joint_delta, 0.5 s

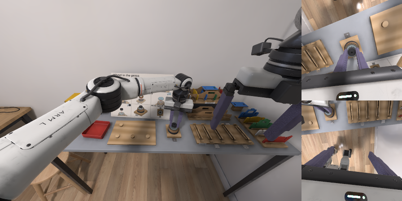R joints 126 41 -100 104 -60 97 -117, 404 -173 271, 0 0 -100, 0 -100 0, 128. L joints 93 -2 -100 49 -81 84 -127, 567 -1 65, 0 0 -100, -5 100 0, 28. Torso joints 355. Base. Camera 155 24 502, 79 22 -57, 27 -96 0

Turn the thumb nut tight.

L500501500501500500492532 B500500500
